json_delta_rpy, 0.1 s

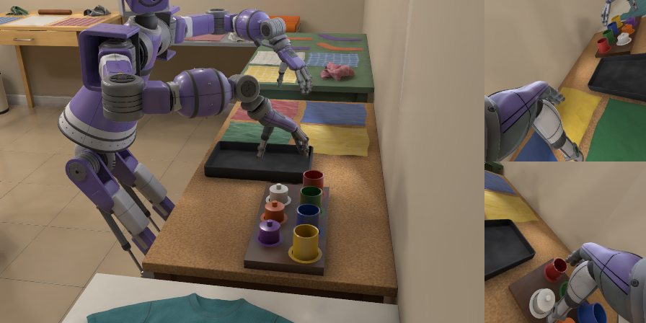R 534 -273 965, 1 0 -100, 93 36 1, 96, tips 15 -12 123, 21 106 124, 4 107 125, -13 107 122. L 519 237 983, 0 0 -100, -82 58 0, 96, tips 15 12 123, 21 -106 124, 4 -107 125, -12 -107 122. Base. Camera 657 -1501 1541, -17 88 -44, 98 17 -2

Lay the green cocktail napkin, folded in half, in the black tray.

{"base": {"forward": -1.6, "left": 10.7, "turn_left": 0.0}}
